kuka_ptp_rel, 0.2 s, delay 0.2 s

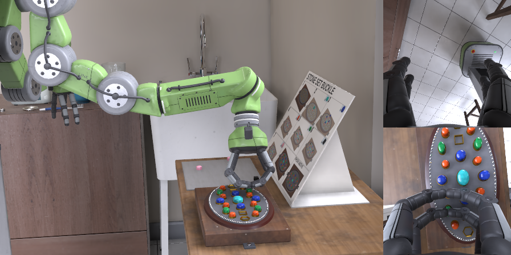R joints 30 -4 54 47 116 119 -43, 420 -510 54, -19 -36 -91, -87 50 -1, 0, tips 18 -7 131, 18 5 131, -18 8 128, -18 -6 128. L joints 49 -35 61 88 61 -149 102, 275 429 86, 0 0 -100, 0 -100 0, 126, tips 18 74 147, 18 -74 147, -18 -74 147, -18 74 147. Torso joints 779. Base. Camera -367 -1688 541, 46 86 -23, 87 -48 -4

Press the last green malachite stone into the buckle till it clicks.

R: PTP_REL {A1 -1.52, A2 -1.55, A3 3.20, A4 0.51, A5 -2.61, A6 3.93, A7 -1.36}
R: GRIP(12.8)
R: SET_thumb({thumb_x 0.0, thumb_y -9.3, thumb_z 1.6})
R: SET_index({index_x 0.0, index_y 11.9, index_z 1.4})
R: SET_middle({middle_x 0.0, middle_y 11.3, middle_z 1.3})
R: SET_ring({ring_x 0.0, ring_y -11.7, ring_z 1.2})
L: PTP_REL {A1 0.43, A2 0.22, A3 -0.17, A4 -0.11, A5 0.10, A6 0.04, A7 -0.41}
